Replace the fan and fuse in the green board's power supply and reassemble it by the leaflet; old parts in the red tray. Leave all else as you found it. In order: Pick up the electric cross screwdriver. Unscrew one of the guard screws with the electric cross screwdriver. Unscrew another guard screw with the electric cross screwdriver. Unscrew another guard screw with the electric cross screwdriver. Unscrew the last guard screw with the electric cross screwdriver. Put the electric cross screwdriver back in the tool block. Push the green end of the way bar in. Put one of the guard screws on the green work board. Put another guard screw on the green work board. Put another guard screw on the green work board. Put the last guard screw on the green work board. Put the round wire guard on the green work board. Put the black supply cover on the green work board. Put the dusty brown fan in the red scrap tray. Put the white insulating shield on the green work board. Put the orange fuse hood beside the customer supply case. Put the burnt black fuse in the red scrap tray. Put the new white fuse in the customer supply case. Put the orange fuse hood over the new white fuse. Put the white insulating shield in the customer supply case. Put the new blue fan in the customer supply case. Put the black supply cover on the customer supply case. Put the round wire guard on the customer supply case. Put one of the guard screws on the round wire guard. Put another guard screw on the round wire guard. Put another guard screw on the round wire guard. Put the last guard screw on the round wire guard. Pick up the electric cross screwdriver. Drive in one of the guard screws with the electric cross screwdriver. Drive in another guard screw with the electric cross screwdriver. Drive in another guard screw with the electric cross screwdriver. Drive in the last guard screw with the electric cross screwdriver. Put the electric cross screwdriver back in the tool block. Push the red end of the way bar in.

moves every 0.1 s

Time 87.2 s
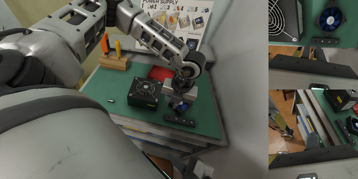C551 R535622264457563565545453576000e528597163 L538601309500600500590500456020e481522342 E544551

L469485518500515500500
L472489516500514501500
L478495513500510501500
L486502509500507501500
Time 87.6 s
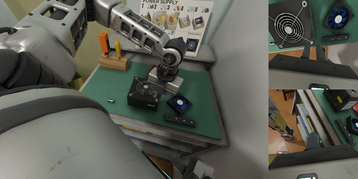C551 R535622264457563565545453576000e528596163 L527597315500600500580500440020e466519344 E544551

L493504505
hold
L500500500
hold
hold
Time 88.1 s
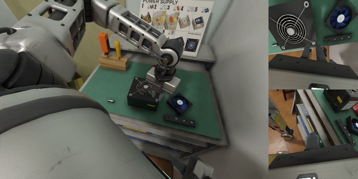C551 R535622264457563565545453576000e528596163 L526598316500600500579500438020e464519344 E544551

L500504499
L501507498500500499500
L501508499
L500507500
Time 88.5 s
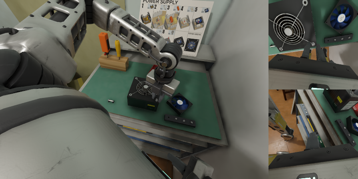C551 R535622264457563565545453576000e528596163 L526601315501600500579500438020e464521344 E544551

L500505500
hold
hold
hold
L500500500500500500479
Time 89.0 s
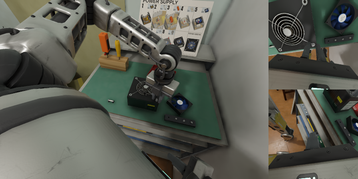C551 R535622264457563565545453576000e528596163 L526602315500600500579500439020e465521344 E544551

hold
hold
hold
L500500499500488500500
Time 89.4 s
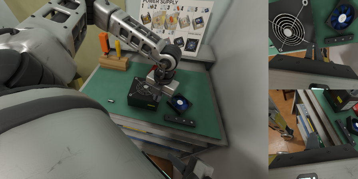C551 R535622264457563565545453576000e528596163 L526602315500600500580500440007e465521344 E544551

L500500499500466500500
L500500499500451500500e501500500
L501500500500447500500
L501499501500454500500
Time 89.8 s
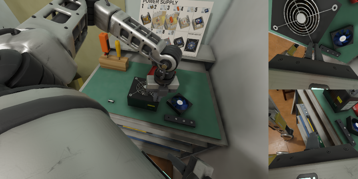C551 R535622264457563565545453576000e528596163 L526602315500600500600500498007e465522344 E544551

L500498500500468499500
L500495500500478499500
L501491500500482500500
L501487500500486500500
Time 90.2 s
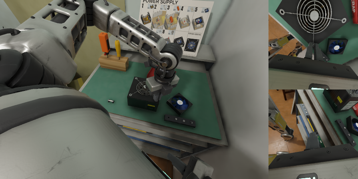C551 R535622264457563565545453576000e528596163 L526599315500600500592500539007e464522344 E544551

L500486499e498490499
L501489499500501500500
L504492496500506500500
L508496493500510501500
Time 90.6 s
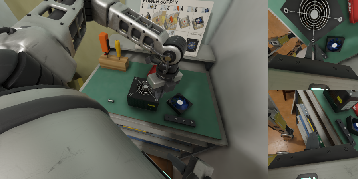C551 R535622264457563565545453576000e528596163 L528595314500600500593499536007e464519344 E544551

L511501491500513501500
L513506490500516500500
L514509489500518499500
L515511489500519499500
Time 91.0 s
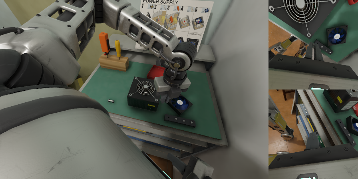C551 R535622264457563565545453576000e528596163 L533597310500600500599500516007e472520343 E544551

L516513488500519500500
L516516488500519500500
L516521488500519500500
L513526490500516500500
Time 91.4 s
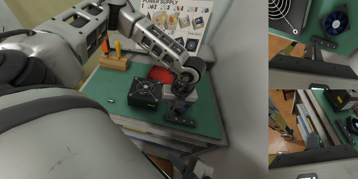C551 R535622264457563565545453576000e528596163 L540606304500600500599500483007e483524342 E544551

L509530493500511500500e518514495
L505525496500506499500
L502515499500503499500
L500506500
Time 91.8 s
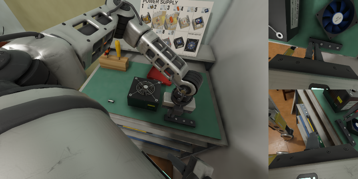C551 R535622264457563565545453576000e528596163 L542615303500600500597500474007e488530340 E544551

hold
hold
hold
L500500500
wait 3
L500501500
L499504500
L499505499
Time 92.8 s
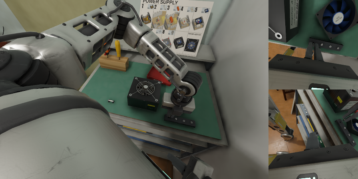C551 R535622264457563565545453576000e528596163 L542616303500600500597500475007e488530340 E544551

L500505499
L500506500
L500506501
L500506500
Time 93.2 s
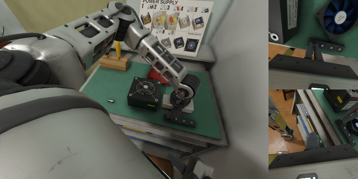C551 R535622264457563565545453576000e528596163 L542619303500600500597500475007e489532340 E544551

L500506500
L500506500
L500504500
L500502500
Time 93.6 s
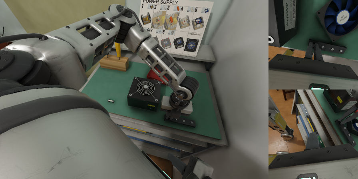C551 R535622264457563565545453576000e528596163 L542621303500600500597500475007e489533339 E544551

hold
hold
L500500500500500500514
hold
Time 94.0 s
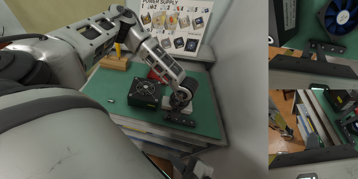C551 R535622264457563565545453576000e528596163 L542621303500600500597500475021e489533339 E544551

hold
hold
L500498500
L500493500
L500490500
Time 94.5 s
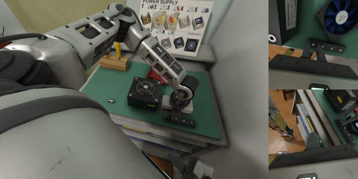C551 R535622264457563565545453576000e528596163 L542619303501600500597500475021e489533340 E544551

hold
hold
hold
L499486501500500500519
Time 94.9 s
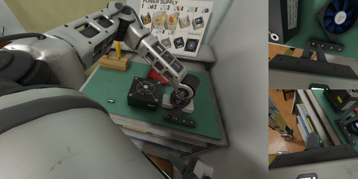C551 R535622264457563565545453576000e528596163 L542618303500600500597500475021e489532340 E544551

L497471503
L492463509
L485461517
L478467525
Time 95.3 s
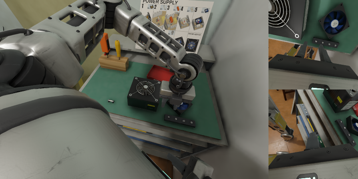C551 R535622264457563565546453576000e528596163 L537601308501600501597499475040e480523342 E544551

L472476531e455484506
L469485534499500501500
L468492536
L468496535
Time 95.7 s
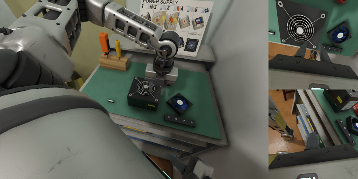C551 R535622264457563565545453576000e528596163 L523595324500600499597499475040e459520344 E544551

L471498532
L478500525
L485503517
L493503508
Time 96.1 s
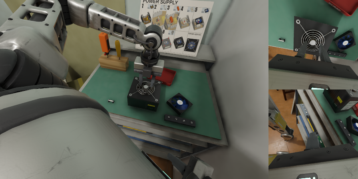C551 R535622264457563565545453576000e528596163 L515596333500600499597500475040e446521342 E544551

L498501502
hold
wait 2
L501503500
L501506500
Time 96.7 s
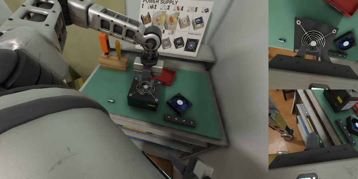C551 R535622264457563565545453576000e528596163 L515596333500600500597500475040e446522342 E544551

L501511500
L500514500
L500510500
Le502497500
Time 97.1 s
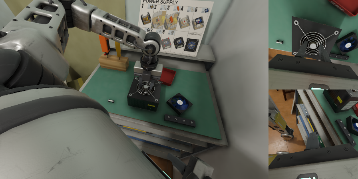C551 R535622264457563565545453576000e528596163 L515601333500600500597500475040e447524343 E544551

hold
hold
L499500500500500500460
hold
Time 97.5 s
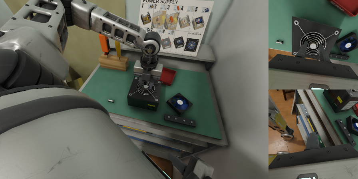C551 R535622264457563565545453576000e528596163 L515600333500600500597500475038e447522343 E544551

L500500500
hold
hold
L500496500
L498492500
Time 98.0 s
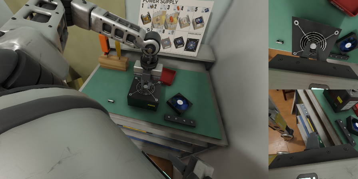C551 R535622264457563565545453576000e528597163 L515600333500600500597500475020e447522343 E544551

L488488500
L476488501
L463493503
L452499504
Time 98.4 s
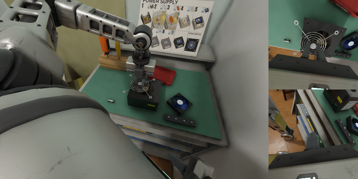C551 R535622264457563565546453576000e528596163 L505595334500600500597500475020e435523339 E544551

L448503503
L448505503
L448507504
L448509504
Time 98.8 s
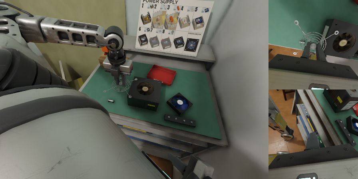C551 R535622264457563565545453576000e528597163 L482598336501600500597499475020e411531324 E544551

L448511503
L449513503
L451516503e474514454
L453520504e480511458
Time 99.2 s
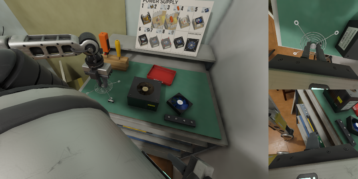C551 R535622264457563565545453576000e528597163 L459604337500600500597500475020e396538304 E544551

L459527503e487505468
L466530502e492502478
L479528502
L491522501
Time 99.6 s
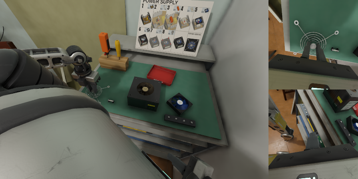C551 R535622264457563565545453576000e528596163 L445616338500600500597500475020e392539294 E544551

L497512500e500495503
hold
hold
hold
hold
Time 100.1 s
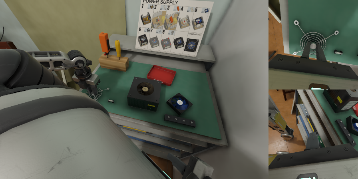C551 R535622264457563565545453576000e528596163 L444619338500600500597500475020e392539295 E544551

L501502501
L501504501e502494507
L501507501e502493508
L500508501e502495507
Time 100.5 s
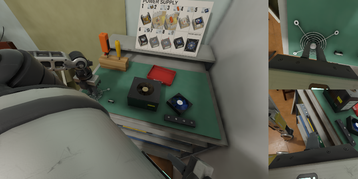C551 R535622264457563565545453576000e528596163 L444621339500600500597500475020e393537297 E544551

L500505500e500496503
hold
hold
hold
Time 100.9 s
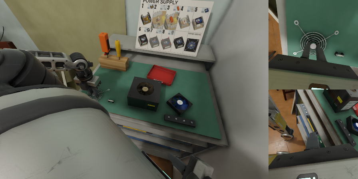C551 R535622264457563565545453576000e528596163 L444622339500600500597500475020e393536298 E544551

L500500500500500500523
hold
hold
hold
hold
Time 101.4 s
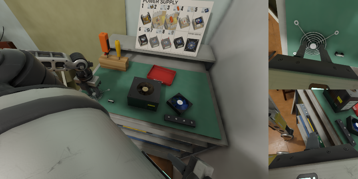C551 R535622264457563565545453576000e528596163 L444622339500600500597500475043e393536298 E544551

L500497501
L502492501
L510484499
L520478499
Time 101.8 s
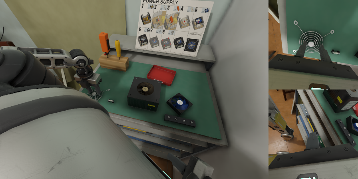C551 R535622264457563565545453576000e528597163 L447617339500600500597500475043e393535298 E544551

L531477499
L539478499
L543481499
L544483499
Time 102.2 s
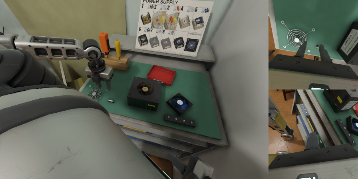C551 R535622264457563565545453576000e528596163 L464608338500600500597500475043e399534309 E544551

L545484499
L545485499
L545487499
L545487499
